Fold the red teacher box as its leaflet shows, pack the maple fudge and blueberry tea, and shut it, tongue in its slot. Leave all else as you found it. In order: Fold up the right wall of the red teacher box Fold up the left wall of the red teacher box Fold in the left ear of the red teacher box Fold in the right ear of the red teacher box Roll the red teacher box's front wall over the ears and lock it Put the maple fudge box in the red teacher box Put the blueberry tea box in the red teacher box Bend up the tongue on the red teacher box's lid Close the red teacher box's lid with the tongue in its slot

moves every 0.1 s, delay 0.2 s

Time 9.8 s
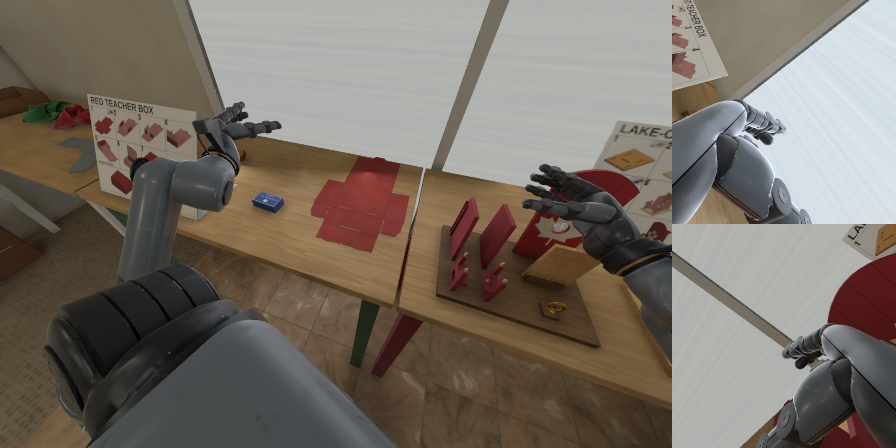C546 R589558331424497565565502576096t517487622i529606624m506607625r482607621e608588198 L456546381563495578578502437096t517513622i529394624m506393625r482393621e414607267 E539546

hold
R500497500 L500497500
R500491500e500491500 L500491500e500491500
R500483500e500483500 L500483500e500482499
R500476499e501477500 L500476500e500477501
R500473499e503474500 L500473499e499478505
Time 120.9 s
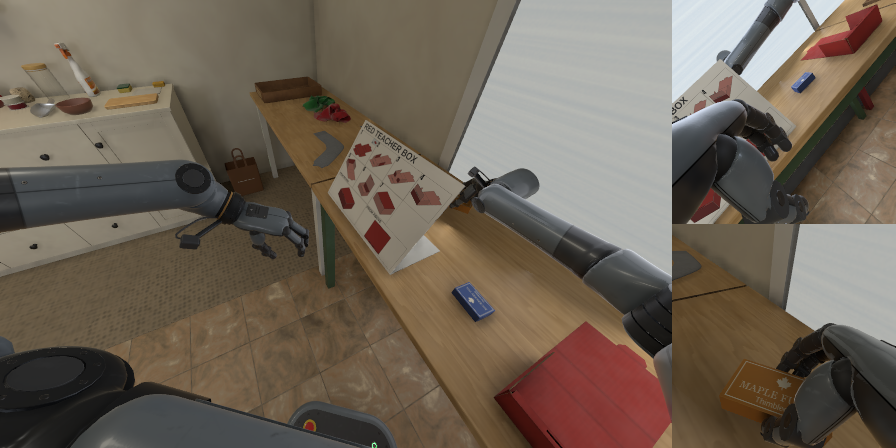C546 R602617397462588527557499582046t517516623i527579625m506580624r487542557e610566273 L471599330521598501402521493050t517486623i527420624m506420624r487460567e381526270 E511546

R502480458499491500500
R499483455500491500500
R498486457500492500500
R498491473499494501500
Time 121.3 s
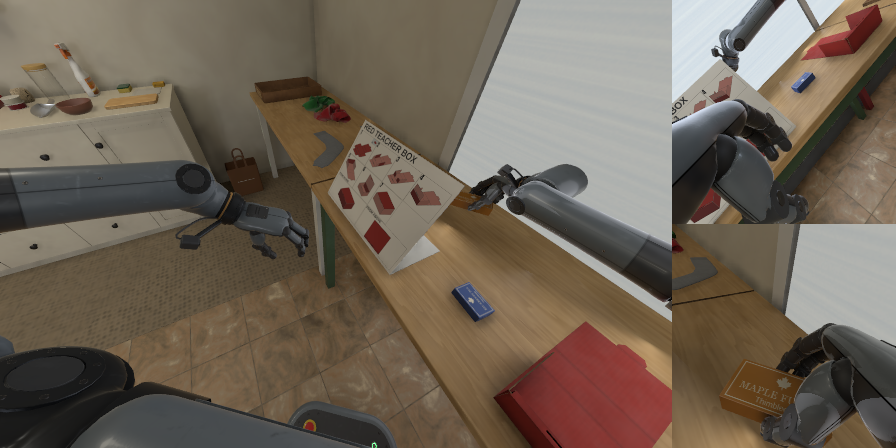C546 R605607381459588523548499588047t517516623i527579625m506580624r486543556e621559257 L471599329521598501402521493050t517486623i527420624m506420624r487460567e380526270 E511546

R499496491499497501500
hold
hold
hold
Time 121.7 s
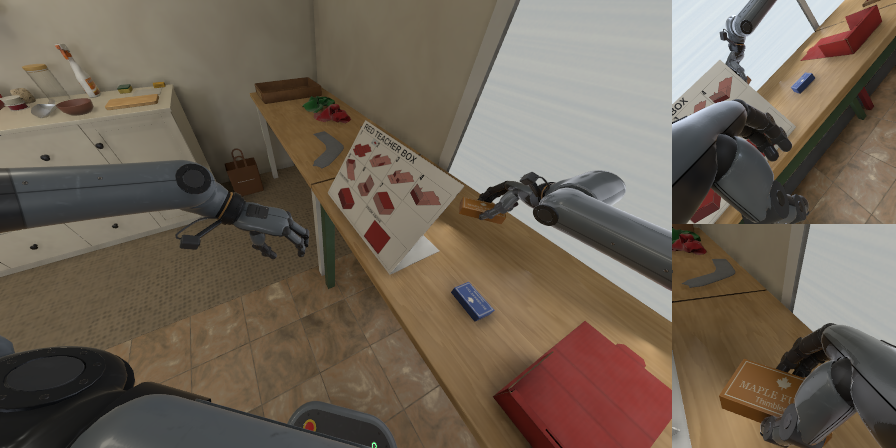C546 R604603369457588519541500591047t517516623i527579625m506580624r486543556e625554247 L471599330521598501402521493050t517486623i527420624m506420624r487460567e380526271 E511546

hold
hold
R501499500
hold
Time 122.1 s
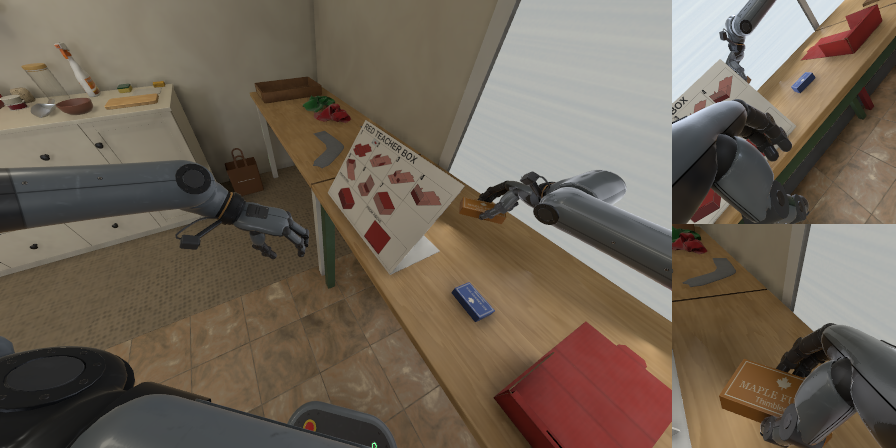C546 R604603369457588519540500591047t517516623i527579625m506580624r486543556e625554247 L471599330521598501402521493050t517486623i527420624m506420624r487460567e380526270 E511546

hold
hold
B500500497
B500500489
B499500477
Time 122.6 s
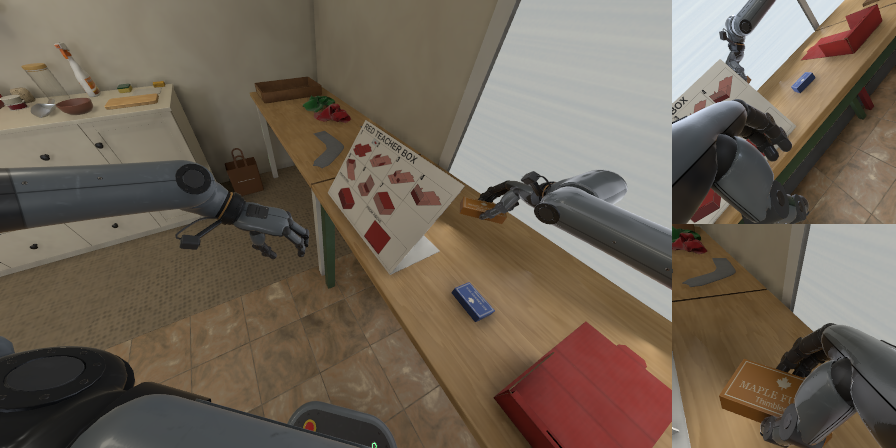C546 R604603369457588519540500591047t517516623i527579625m506580624r486543556e625553247 L471599330521598501402521493050t517486623i527420624m506420624r487460567e380526270 E511546

R501500499 L501500500 B498500464
B498500452
R502499498 L502499499 B497500443
B497500436
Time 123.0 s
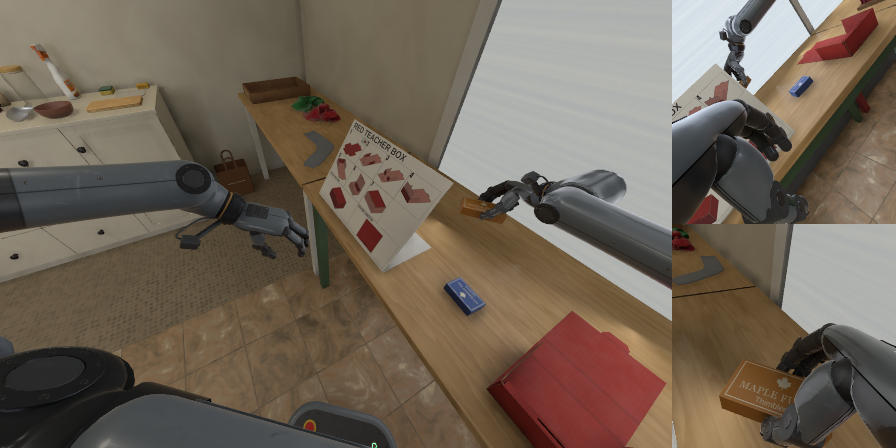C546 R605603369457588519540500591047t517516623i527579625m506580624r486543556e625553246 L471599329521598501402521493050t517486623i527420624m506420624r487460567e381526270 E511546

R501499499 B497500430
B497500425
B496500421
R501499499501501500500 B496500420
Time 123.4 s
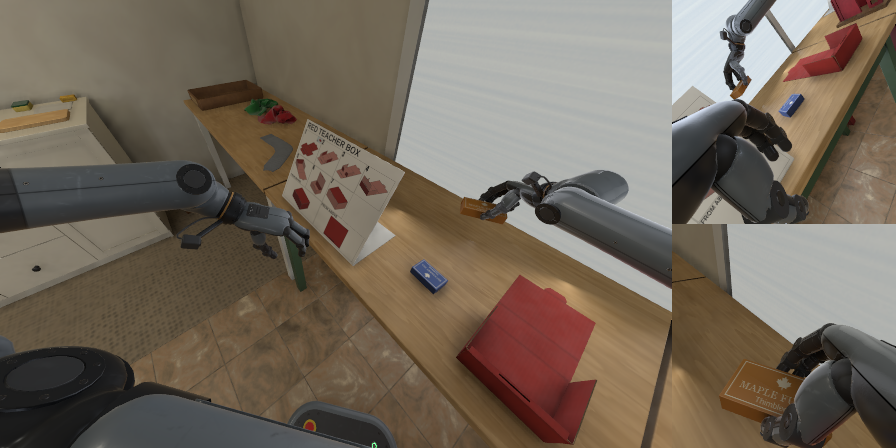C546 R605603369457588519540500591047t517516623i527579625m506580624r486543556e625553246 L472599330521598501402521493050t517486623i527420624m506420624r487460567e381526270 E511546

B496500421
R499499499500500500500 B497500425
B497500430
B497500437
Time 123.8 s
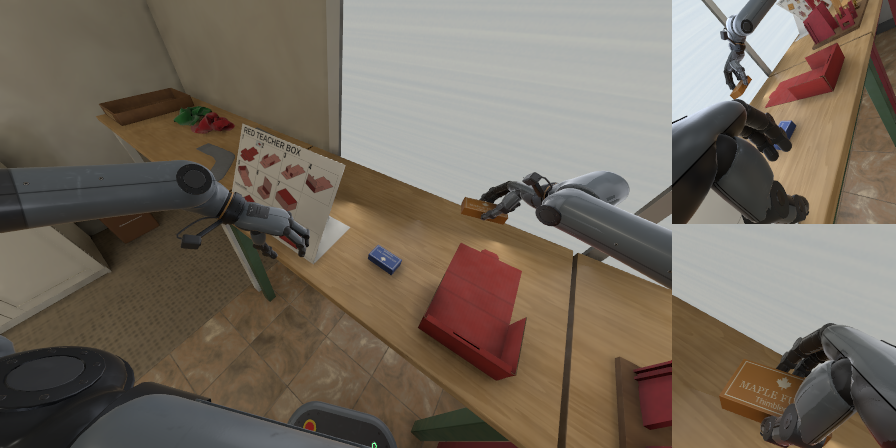C546 R605603368457588520541500591047t517516623i527579625m506580624r486543556e625553246 L472599330521598501402521493050t517486623i527420624m506420624r487460567e380526270 E511546

B497500445
R499499500 B498500454
B499500465
R498499501 B499500477
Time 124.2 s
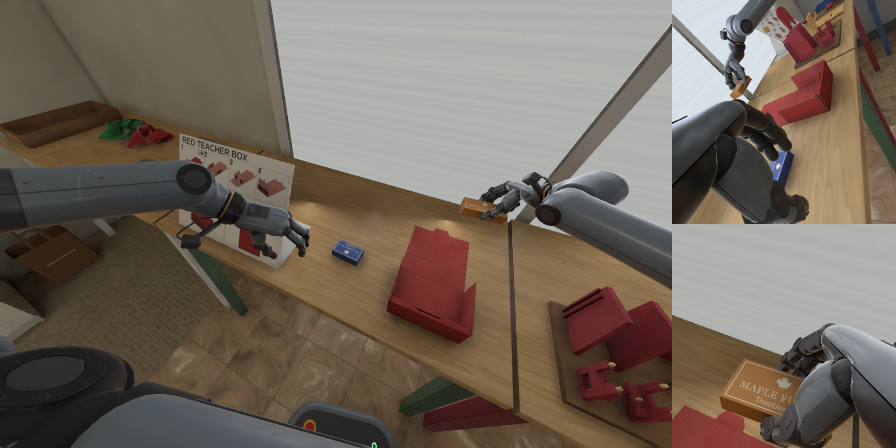C546 R605603368457588519541500591047t517516623i527579625m506580624r486543556e625553246 L472599330521598501402521493050t517486623i527420624m506420624r487460567e380526270 E511546

L498500500 B499500489
R498499501
hold
hold
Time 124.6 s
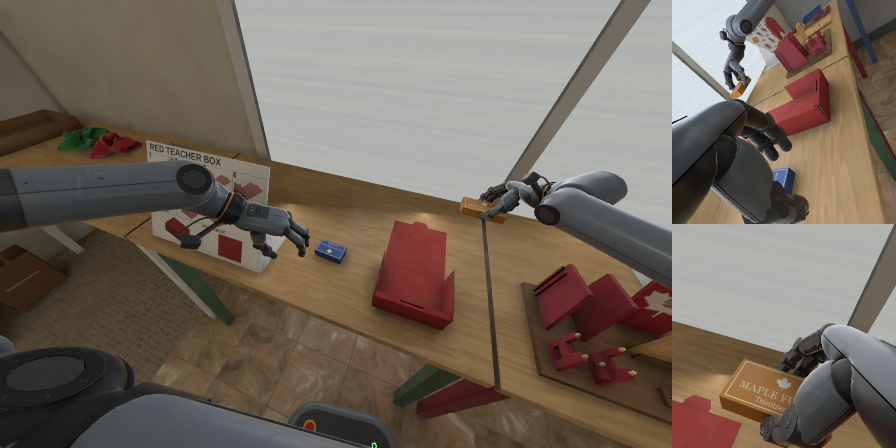C546 R604603369457588519541500591047t517516623i527579625m506580624r486543556e625553246 L471599329520598501402521493050t517486623i527420624m506420624r487460567e380526270 E511546

hold
L500500500
hold
hold
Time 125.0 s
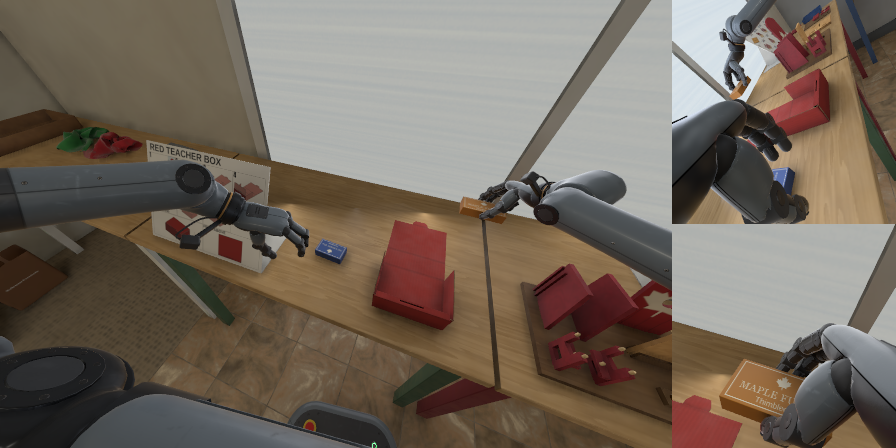C546 R604603369457588519541500591047t517516623i527579625m506580624r486543556e625554247 L471599329521598501402521493050t517486623i527420624m506420624r487460567e380526270 E511546

R483501489500499500500
R467502478
R460503474500499500500
R461502474500498500500
R460503474
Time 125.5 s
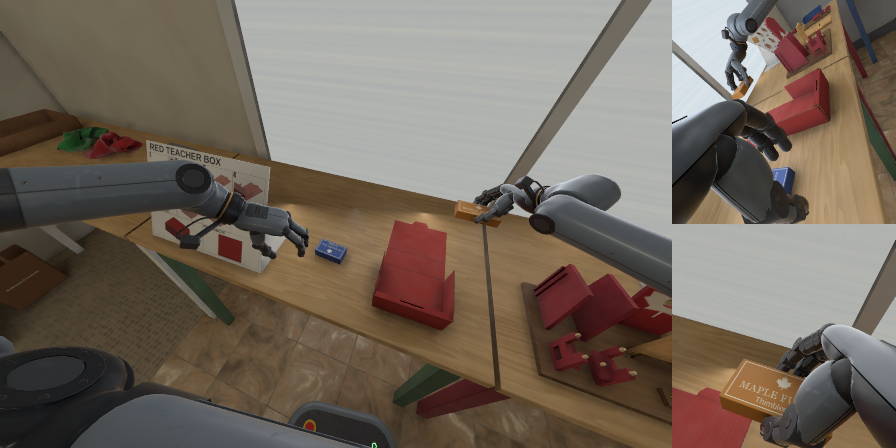C546 R597604364457588519540500592047t517516623i527579625m506580624r486543556e626553243 L471599329521598501402521493050t517486623i527420624m506420624r487460567e380526270 E511546

R460503474500498500500
R460504474
R461504474500498500500
R462505474500498501500
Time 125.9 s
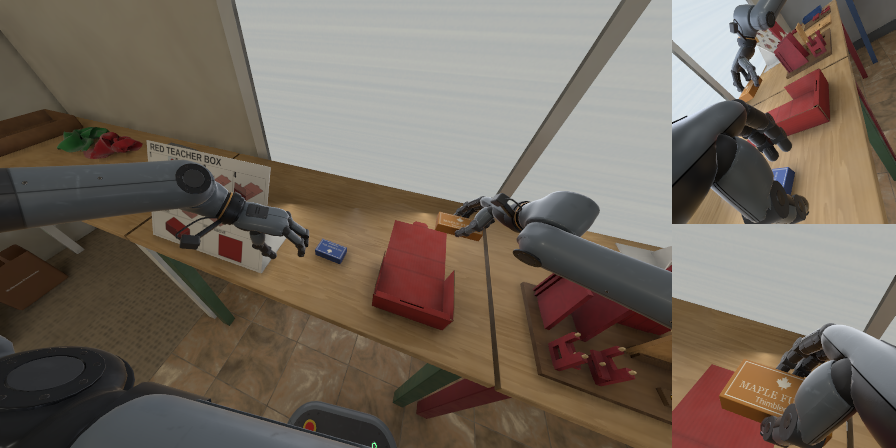C546 R580605353457588518538499592047t517516623i527579625m506580624r486543556e627553238 L471599330521598501402521493050t517486623i527420624m506420624r487460567e380526270 E511546

R462506475500498501500
R462511474e499513498
R465516474e497516501
R472524477
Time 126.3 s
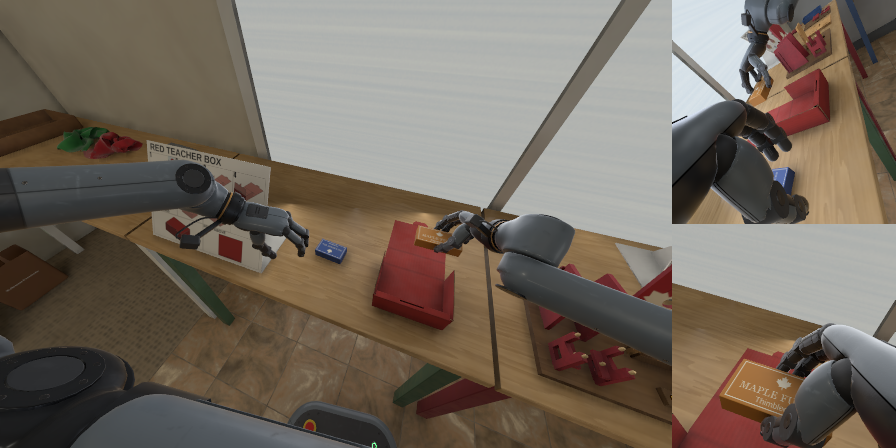C546 R564607342456588518536499593047t517516623i527579625m506580624r486543556e627557235 L471599330521598501402521493050t517486623i527420624m506420624r487460567e381526270 E511546

R480529481
R489521489
hold
R500501500
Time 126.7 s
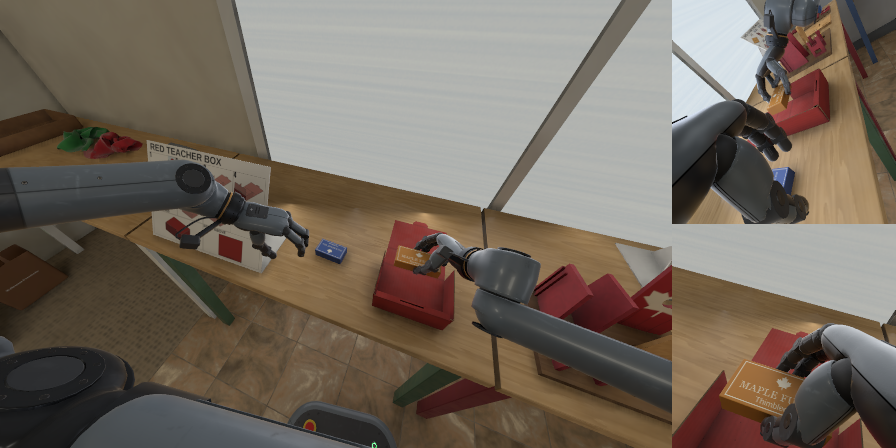C546 R552617332456588518536499593047t517516623i527579625m506580624r486543556e626566234 L471599330521598501402521493050t517486623i527420624m506420624r487460567e381526270 E511546

hold
R500501499
R501511498499500500500
R502523497
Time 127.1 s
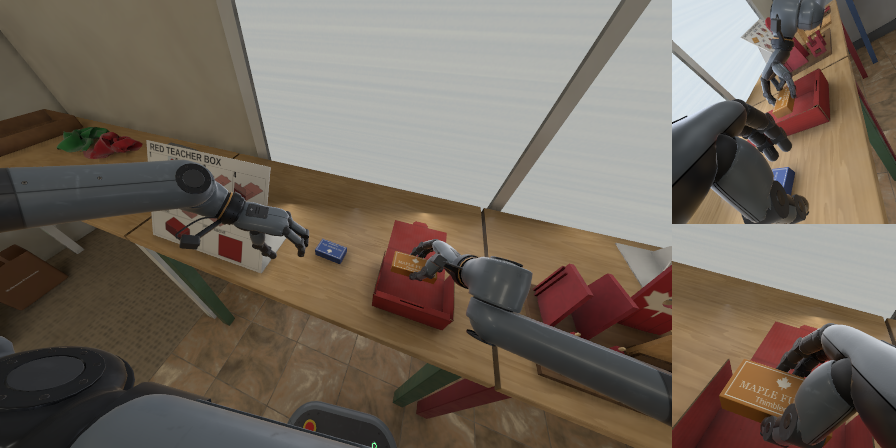C546 R551619331456588517536500593047t517516623i527579625m506580624r486543556e625568234 L471599330521598501402521493050t517486623i527420624m506420624r487460567e381526270 E511546

R501526498
R501522498
R500517498
R500513499500500499500t502514498i500493499m500494499
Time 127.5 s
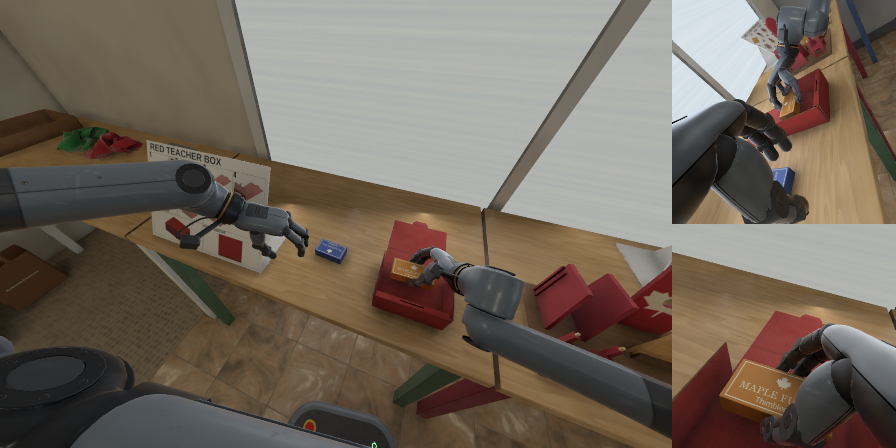C546 R551626331456588517536500593047t517516623i527579625m506580624r486543556e624572233 L471599330521598501402521493050t517486623i527420624m506420624r487460567e380526270 E511546

R500507500t501505500i500498500m500498500
Rt500499500i500501500m500501500
Rt500499500i500501500
Rt500498500i500502500m500502500
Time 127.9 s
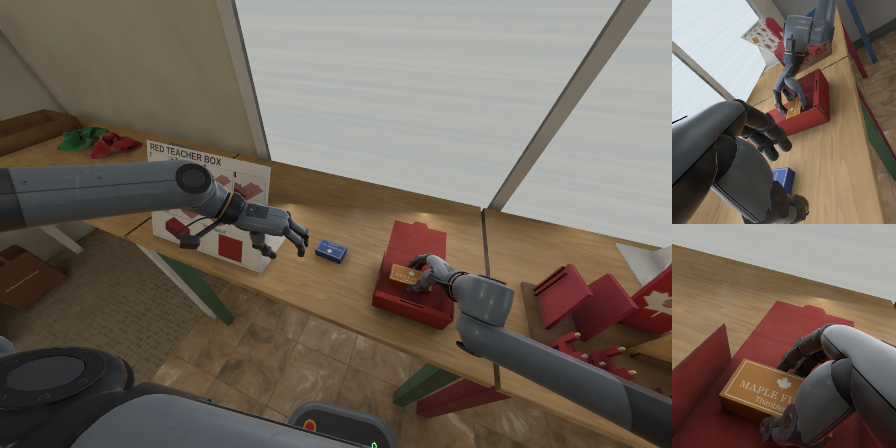C546 R551632331457589517536500593047t517516624i527580625m506580624r486543556e623575232 L471599330521598501402521493050t517486623i527420624m506420624r487460567e381526270 E511546

hold
Rt500497500i500503500m500504500
Rm500505500
Ri500501500m500505500
Rm500504500
R500500500t500496500i500502500m500506500r500499502
R501494500t500495500i500503500m500506501r500499505
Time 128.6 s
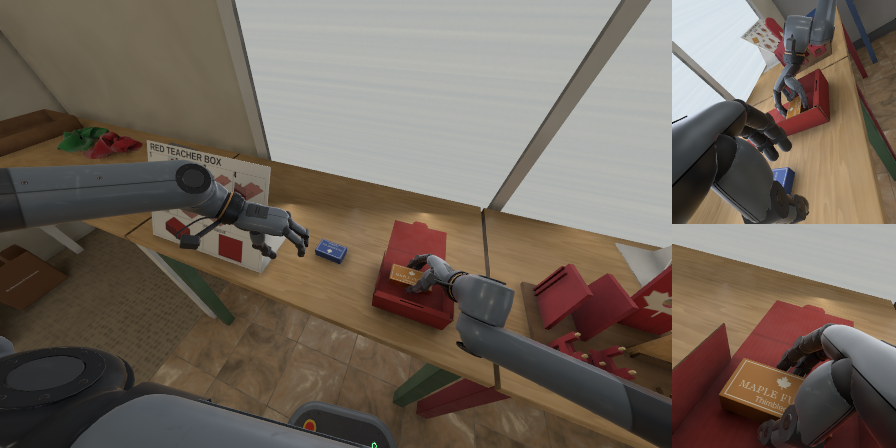C546 R551632330457589517536500593056t517511624i527584625m506584624r486543556e623575232 L471599330521598501402521493050t517486623i527420624m506420624r487460567e381526270 E511546

R503488499499500499500t500496500r500497506
R503485499499500498500m500499500r500498506e505484504
R502484499499499497500t500497500i500503500m500499500r500499505e505484504
R501475500499495497500r500500504e506478504
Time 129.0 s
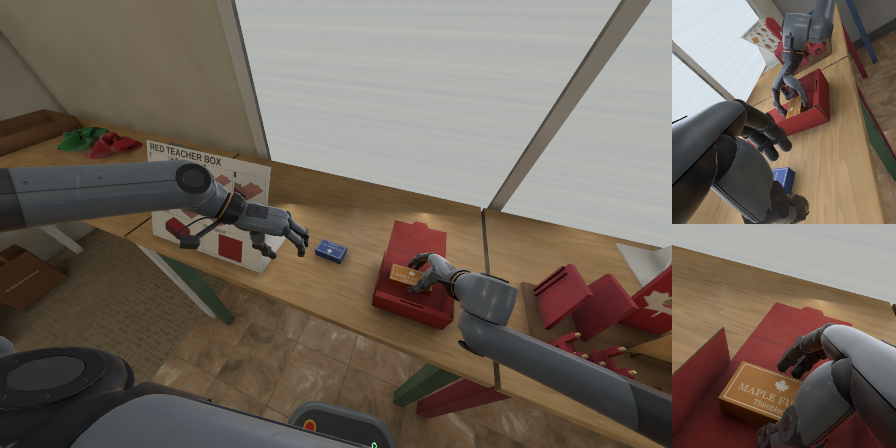C546 R552630330457589516536500593064t517507624i527586625m506591625r487541561e623574232 L471599330521598501402521493050t517486623i527420624m506420624r487460567e380526270 E511546

R499467501499491497500t500497500i500503500m500501500e507471505
R494466504499487497500t500497500i500503500m500502500
R489471507499483496500t500497500i500503500m500502500
R481479510499481495500t500496500i500504500m500503500
